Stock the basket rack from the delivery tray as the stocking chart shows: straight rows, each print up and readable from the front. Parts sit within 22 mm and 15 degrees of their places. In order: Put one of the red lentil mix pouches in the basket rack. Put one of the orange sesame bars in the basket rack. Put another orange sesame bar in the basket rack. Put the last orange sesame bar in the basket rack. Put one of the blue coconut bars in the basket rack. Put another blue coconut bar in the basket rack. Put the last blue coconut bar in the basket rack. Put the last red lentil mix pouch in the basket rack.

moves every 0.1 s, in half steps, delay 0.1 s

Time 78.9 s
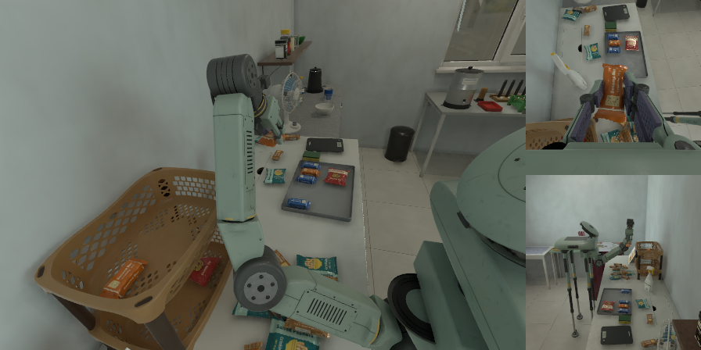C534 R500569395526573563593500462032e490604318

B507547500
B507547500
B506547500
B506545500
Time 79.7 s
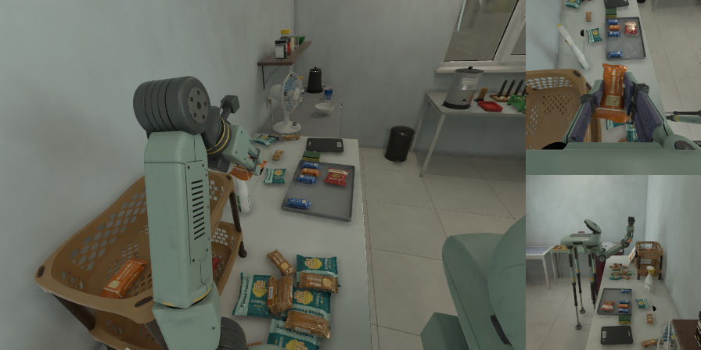C534 R485568360526573563593500462032e475604283

B505537500
B505534500
B505531500
B504527500
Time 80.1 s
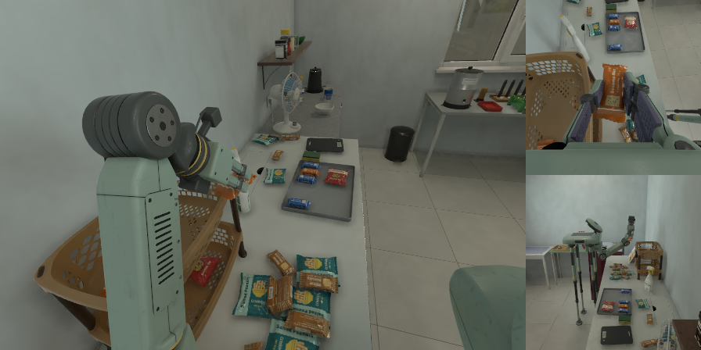C534 R480568347526573563593500462032e469604268

B503524500
B502520500
B502516500
B502513500
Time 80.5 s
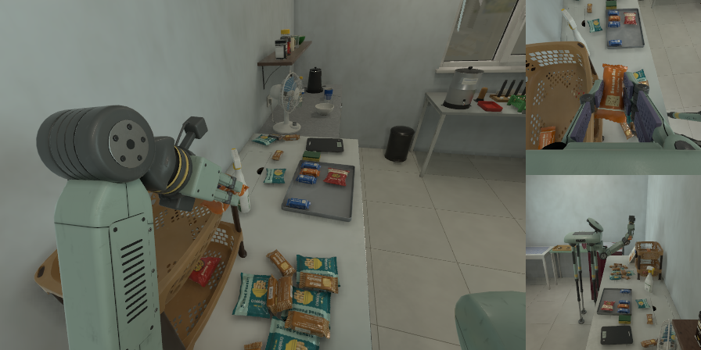C534 R476568338526573563593500462032e465604259

B501508500
B501505500
hold
hold
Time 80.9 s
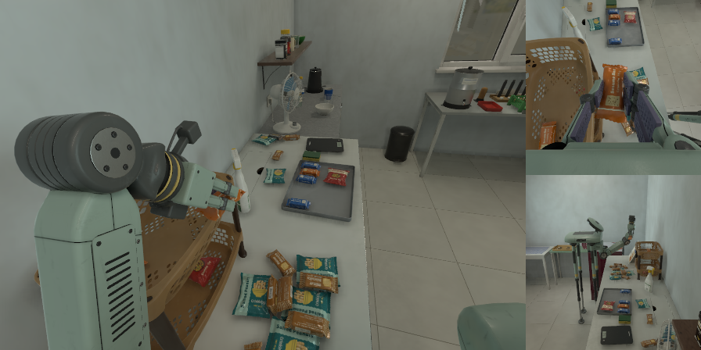C534 R475568335526573563593500462032e464604255

hold
hold
hold
hold
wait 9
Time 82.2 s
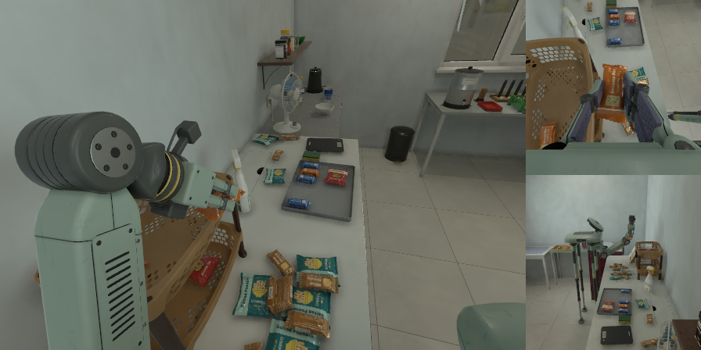C534 R475568335526573563593500462032e464604255

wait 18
R498500502
R489500512
R471504531504502501500e503496507
R446512554506504499500e504494509
R420522569508502500500e506492511
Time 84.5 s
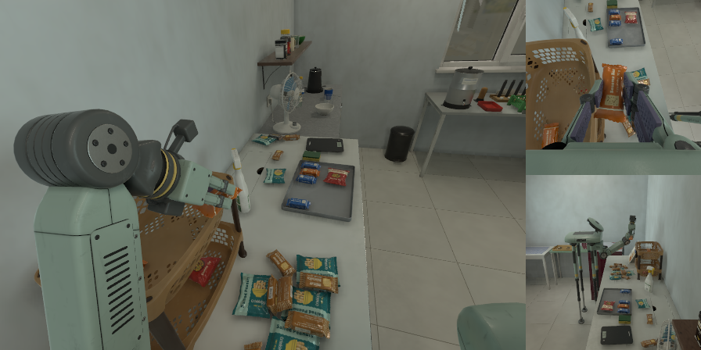C534 R472569338526573564592501462032e464604256

R397528574512500500500e507492518
R381532569512494500500e510492520
R372534557512490500500e512490521
R371532541512486500500e510492520
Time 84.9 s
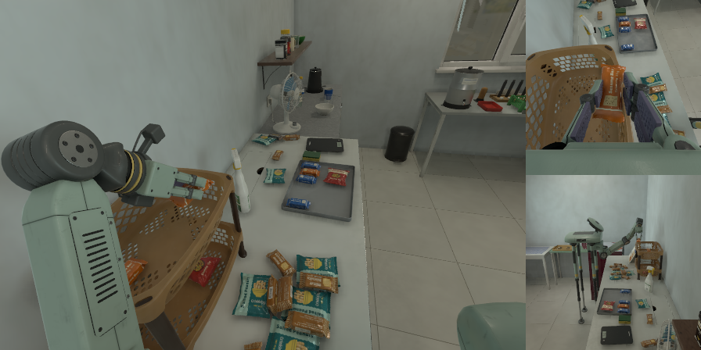C534 R453574352527568568592503461032e466602260

R383524523512484502500e508494520
R400518510510484502500e508494518
R424512503508486502500e509494516
R446510497506490501500e504496511
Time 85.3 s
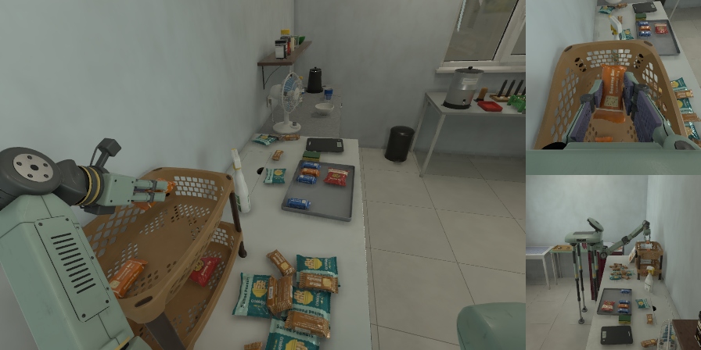C534 R429580357520563575595505470032e468600266

R468506497
R484502499502496502500
hold
hold
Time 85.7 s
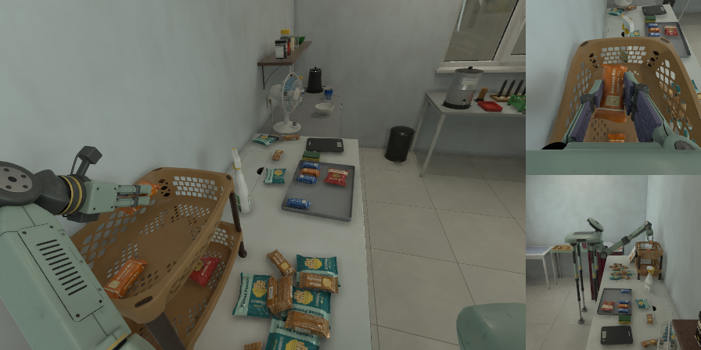C534 R421581357516561577596507474032e469599268

hold
R500532500494498501500
R502568498489498502500
R501596494487496501500
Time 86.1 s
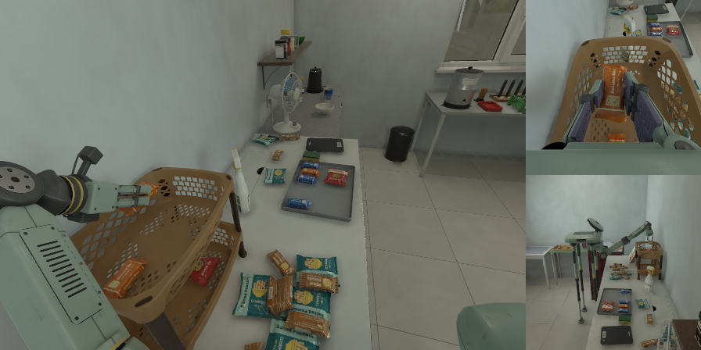C534 R421583357515563577597507475032e468600266

R502606492487496501500
R503604495489498502500
R501594496491498502500
R501574496
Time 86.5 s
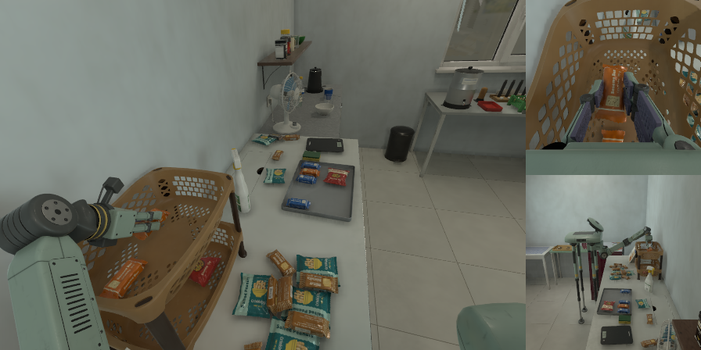C534 R422603356512569571597507477032e460611252

R498552498
R500526498
hold
hold
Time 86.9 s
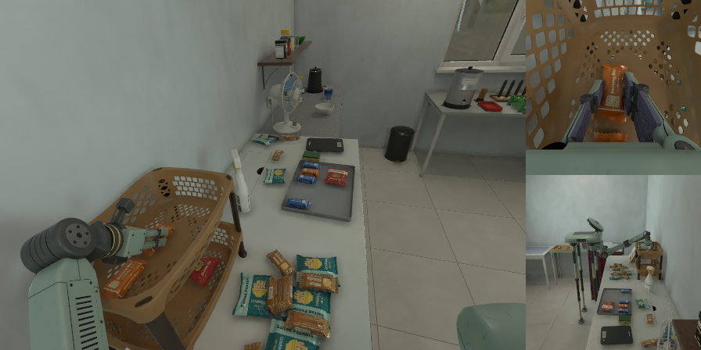C534 R422615356511570570597507478032e458617247

hold
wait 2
R500502502
hold
hold
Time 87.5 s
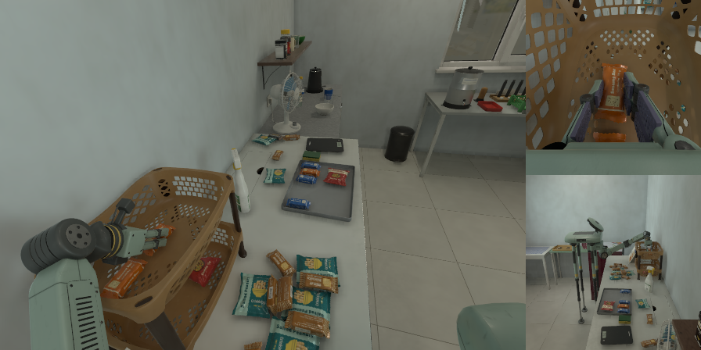C534 R422615356511570570597507478032e458617247

R500502500
hold
hold
hold
R500502500500500500515
